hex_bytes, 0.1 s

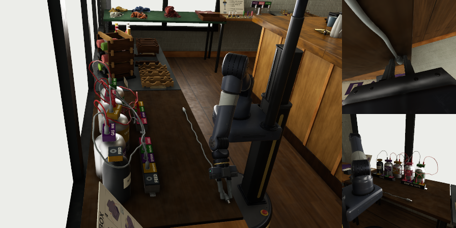R 283 875 878, 14 71 -69, 98 -1 19, 25. Base. Camera 891, 3 49 87, 100 -6 0

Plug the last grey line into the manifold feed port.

804802805800800800C5A800800800
